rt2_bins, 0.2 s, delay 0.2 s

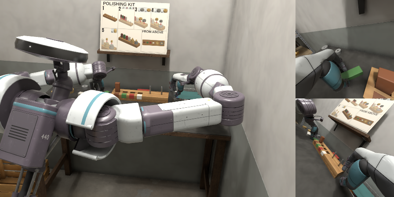R 882 -249 909, 24 29 -93, 60 71 38, 25, tips 21 35 153, 30 80 155, 5 81 154. L 821 241 826, 22 -10 -97, -41 -91 0, 25, tips 21 -36 153, 29 -81 154, 6 -81 154. Base. Camera -619 -655 1582, 84 33 -43, 37 -93 3

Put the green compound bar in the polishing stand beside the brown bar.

0 128 128 128 128 128 128 202 128 128 128 128 128 128 128 128 128 123 128 141 130 130 124 234 128 128 128 128 128 128 128 128 128 128 128 128
